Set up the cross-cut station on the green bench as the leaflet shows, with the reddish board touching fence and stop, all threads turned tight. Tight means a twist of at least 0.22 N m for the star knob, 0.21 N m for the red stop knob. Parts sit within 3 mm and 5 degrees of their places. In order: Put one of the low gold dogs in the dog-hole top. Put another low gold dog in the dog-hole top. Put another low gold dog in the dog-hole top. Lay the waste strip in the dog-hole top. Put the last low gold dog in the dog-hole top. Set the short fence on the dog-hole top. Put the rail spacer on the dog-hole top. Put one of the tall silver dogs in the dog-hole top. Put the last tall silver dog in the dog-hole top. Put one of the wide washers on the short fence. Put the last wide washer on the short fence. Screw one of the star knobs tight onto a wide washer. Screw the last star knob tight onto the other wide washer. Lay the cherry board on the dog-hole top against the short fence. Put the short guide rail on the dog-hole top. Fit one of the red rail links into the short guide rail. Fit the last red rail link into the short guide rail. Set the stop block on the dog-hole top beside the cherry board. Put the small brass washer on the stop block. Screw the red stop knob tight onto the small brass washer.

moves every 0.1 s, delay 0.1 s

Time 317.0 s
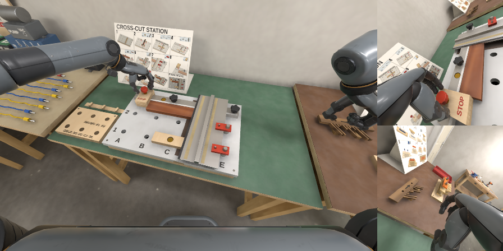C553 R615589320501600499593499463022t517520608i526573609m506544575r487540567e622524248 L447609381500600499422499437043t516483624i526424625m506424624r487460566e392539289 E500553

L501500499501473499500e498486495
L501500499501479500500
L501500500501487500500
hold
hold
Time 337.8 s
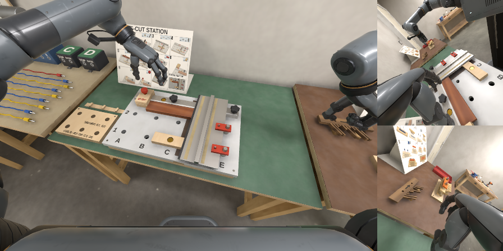C553 R615589320501600499593499463022t517520608i526573609m506544575r487540567e622524248 L461585366501600497403501526084t517503624i528403625m506403624r487460566e402538298 E500553

done
